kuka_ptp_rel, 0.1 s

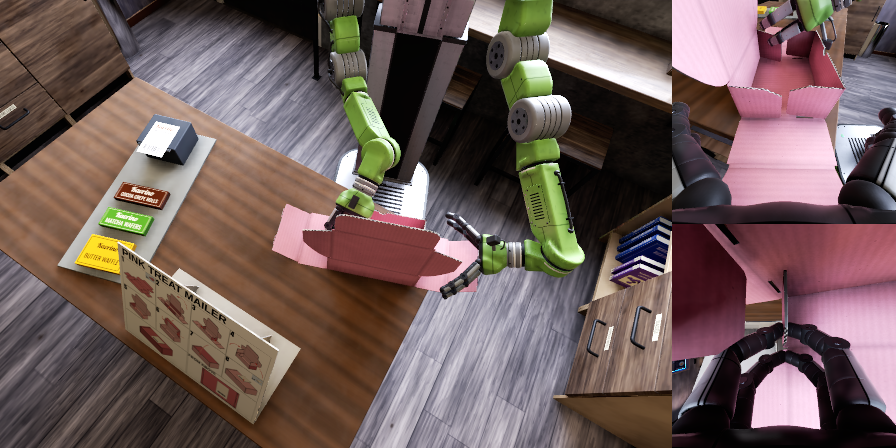R joints -27 -21 43 74 -29 -65 -15, 596 -102 74, 83 -25 -49, 29 96 0, 0, tips 19 -5 145, 18 7 145, -18 6 145, -18 -3 145. L joints 22 21 44 6 103 -124 17, 552 163 65, 2 -91 -42, -100 -2 0, 126, tips 19 101 127, 18 -102 129, -18 -102 129, -18 102 129. Torso joints 694. Base. Camera 944 -49 880, -45 -7 -89, -22 98 3

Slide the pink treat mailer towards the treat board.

L: PTP_REL {A1 -0.71, A2 -0.10, A3 -0.98, A4 0.57, A5 -0.53, A6 1.29, A7 -0.86}
